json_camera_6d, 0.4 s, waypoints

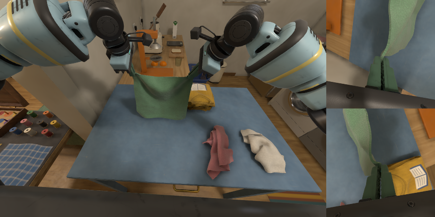R 116 -135 451, -36 30 88, 19 -90 38, 4. L -125 -145 446, 3 29 96, -3 96 -28, 2. Base. Head 3 48. Camera 1334, 0 -67 -74
{"right": {"position": [0.116, -0.135, 0.451], "rotation": [-0.912, -0.308, -0.272, 0.192, -0.904, 0.381], "gripper": 0.004}, "left": {"position": [-0.125, -0.145, 0.446], "rotation": [0.999, 0.022, -0.035, -0.031, 0.958, -0.285], "gripper": 0.002}, "base": [0.000, 0.000, 0.000], "head": [0.052, 0.838]}

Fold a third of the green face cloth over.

{"right": {"position": [0.106, -0.161, 0.435], "rotation": [-0.918, -0.171, -0.359, 0.064, -0.955, 0.291], "gripper": 0.007}, "left": {"position": [-0.136, -0.175, 0.435], "rotation": [0.998, 0.042, -0.041, -0.052, 0.958, -0.284], "gripper": 0.000}, "base": [0.000, 0.000, 0.000], "head": [0.052, 0.838]}
